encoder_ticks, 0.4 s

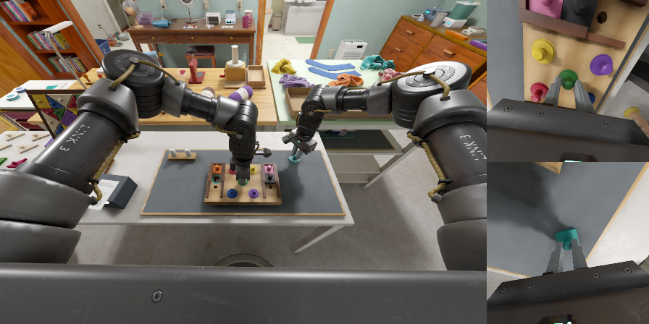R joints 96 20 -125 76 -59 12 23, 601 -234 44, 0 0 -100, 82 57 0, 16. L joints 96 -1 -114 97 -66 4 98, 461 7 70, 0 0 -100, -100 -1 0, 26. Torso joints 696. Base. Head 1 53. Camera 124 1 623, 60 1 -80, 2 -100 0
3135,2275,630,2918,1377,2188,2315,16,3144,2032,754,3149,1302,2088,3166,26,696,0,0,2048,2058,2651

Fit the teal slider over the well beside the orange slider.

3174,2283,658,2963,1336,2193,2368,9,3179,2075,773,3182,1286,2113,3156,26,696,0,0,2048,2058,2651
